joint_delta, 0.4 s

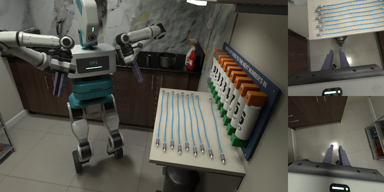R joints 143 42 -108 126 -66 101 -50, 350 -234 135, 24 -34 -91, -82 -57 0, 23. L joints 144 41 -109 126 -66 100 -50, 350 232 136, 24 34 -91, 82 -57 0, 24. Torso joints 266. Base. Camera 1254 -233 582, -77 42 -48, 46 89 4

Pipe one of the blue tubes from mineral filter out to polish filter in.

R500500500500499500498500 L500500500499500500500500 B615500501
